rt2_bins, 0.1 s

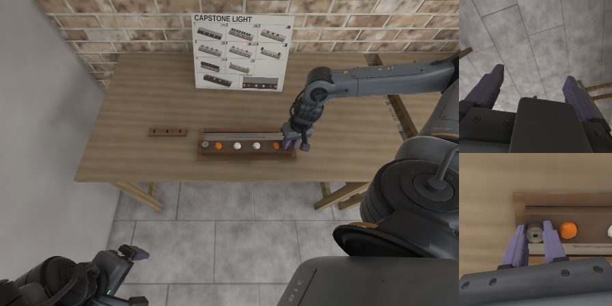R 250 -493 895, 0 0 -100, 66 76 0, 26. L 340 121 1077, 0 0 -100, 20 -98 0, 94. Base. Head -52 63. Camera 199 -50 1565, 28 -36 -89, -79 -62 0

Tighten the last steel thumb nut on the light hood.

0 128 128 128 127 128 124 255 128 128 128 128 128 128 0 128 128 128 128 128
